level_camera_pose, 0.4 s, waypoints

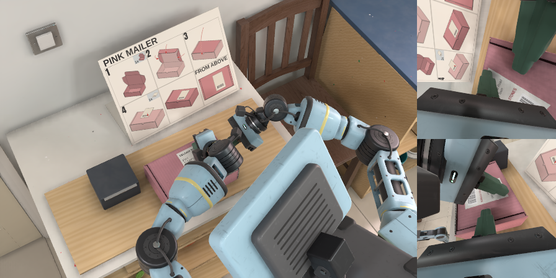R 70 1268 758, -74 55 -38, -46 0 89, 0. L -2 1266 772, -37 72 59, 38 70 -61, 0. Base. Camera 1355, 2 85 53, 100 -3 0
R517817439426555462454500589000 L499816443463572559538570439000 B500500500

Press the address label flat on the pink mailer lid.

R518815440427557462454501589014 L499813444463572559538570439013
